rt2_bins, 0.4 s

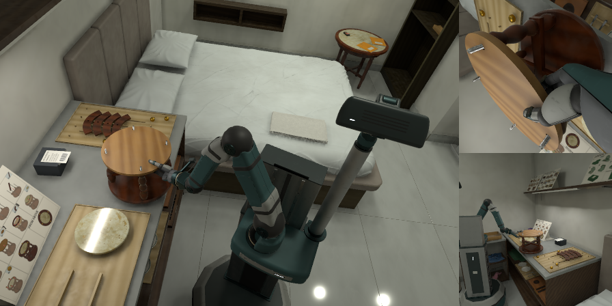R -13 -556 1006, 4 -95 31, -24 -31 -92, 10, tips 16 41 124, 24 68 125, 7 64 125. Base. Camera 744 46 2048, -67 -23 -71, -42 90 11

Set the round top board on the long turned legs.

0 128 128 128 128 128 128 143 127 111 128 128 138 128 128 136 128 128 128 128
